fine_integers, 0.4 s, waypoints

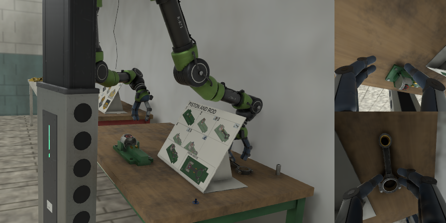R 523 -295 51, 15 -7 -99, 90 -40 17, 32, tips 0 -25 145, 12 24 146, -12 24 146. L 416 259 134, -11 -14 -98, 11 -99 13, 62, tips 0 40 146, 12 -39 147, -12 -39 147. Base. Camera -572 -1014 451, 67 73 -17, 74 -67 6
52349,-29456,5143,25155,16258,1384,3157,0,-2496,14544,1152,2366,14633,-1151,2376,14617,41583,25943,13437,29930,1486,-1727,6161,0,3996,14582,1152,-3872,14674,-1152,-3879,14690,0,0,0

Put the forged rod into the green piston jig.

52380,-29462,1950,25122,16261,1437,3149,0,-2479,14562,1152,2399,14642,-1152,2408,14625,41552,25947,13442,29966,1440,-1699,6225,0,3989,14587,1151,-4004,14678,-1152,-4065,14689,-1,-16,-15
